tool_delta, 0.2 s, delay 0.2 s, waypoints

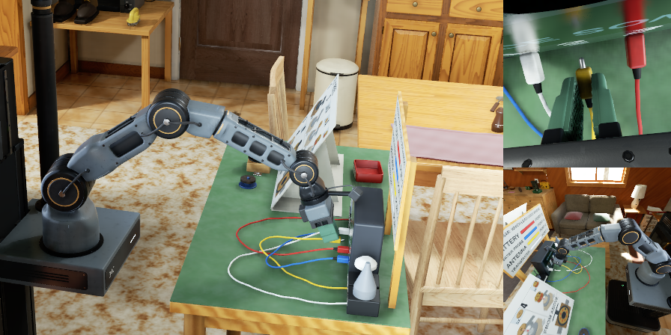R 245 999 1792, 42 91 -5, -12 0 -99, 13. Base. Camera 1056, 2 42 91, 100 -5 0

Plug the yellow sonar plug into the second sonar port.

R509501504500500500487 B500500500
